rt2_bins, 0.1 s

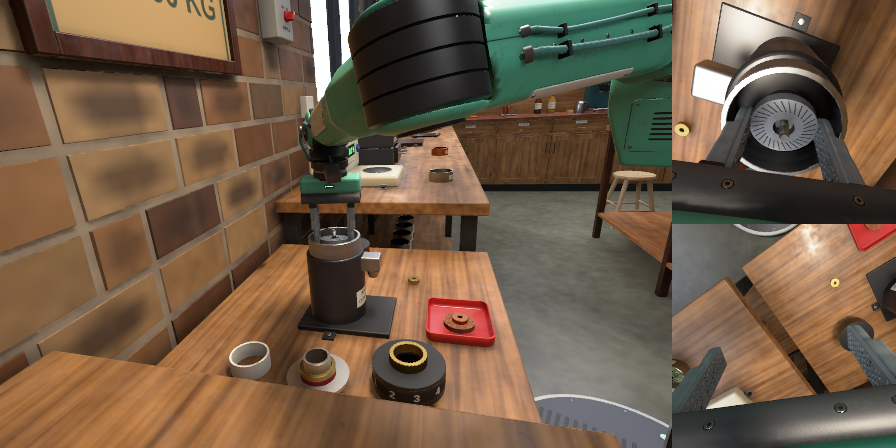R 423 19 467, 0 0 -100, 0 100 0, 110. L 548 374 178, 1 0 -100, 85 52 1, 56. Camera 119 901 429, 59 -74 -32, -79 -61 -6

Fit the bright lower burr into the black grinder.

0 128 128 128 128 128 128 0 128 128 128 128 128 128 148
